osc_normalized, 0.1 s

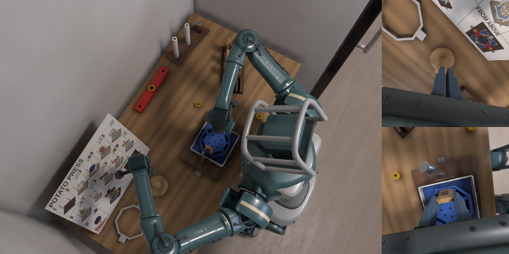R 285 -68 138, 0 -21 -98, -100 0 0, 31. L 439 272 152, -1 1 -100, 51 -86 -1, 5. Base. Camera 97 436 1607, 19 -28 -94, -87 -50 -3

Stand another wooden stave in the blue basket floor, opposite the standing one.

[-0.001, -0.003, 0.001, -0.003, -0.003, 0.001, 0.24, 0.000, 0.000, 0.000, 0.000, 0.000, 0.000, 0.87, 0.000, 0.000, 0.000]
